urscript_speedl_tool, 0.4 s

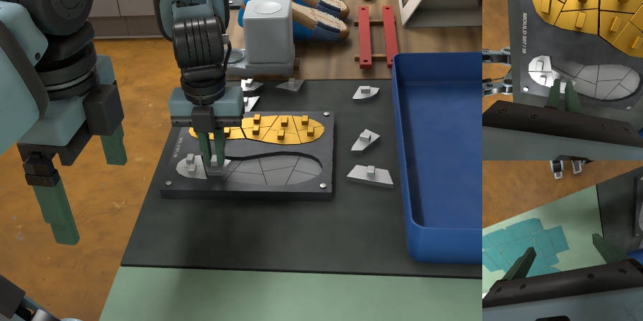R -180 396 500, 0 100 0, 23 0 97, 110. L -100 643 880, 1 100 0, 99 -1 -13, 11. Base. Camera 695, -5 60 80, 100 9 0

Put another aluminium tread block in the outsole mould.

speedl(in_tool([0.000, 0.000, 0.000, 0.00, 0.00, 0.00]), a=5) # right
rq_move(0) # right
speedl(in_tool([-0.002, -0.001, 0.021, 0.00, 0.00, 0.00]), a=5) # left
rq_move(255) # left
set_base([0.000, 0.000, 0.000])
